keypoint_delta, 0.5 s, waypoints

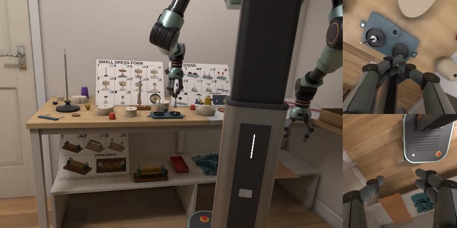R 585 384 1082, 0 100 0, -99 0 12, 59, tips 0 -39 145, 12 38 146, -12 38 146. L 36 269 1343, 1 100 0, 75 -1 66, 0, tips 0 6 145, 12 -2 145, -12 -8 146. Base. Camera 1151, 2 27 96, 100 -6 0

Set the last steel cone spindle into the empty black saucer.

R500500500504500499495500500t500500500i500500500m500500500 L500504500500499501500499500t500492496i500504498m500510496 B500500500
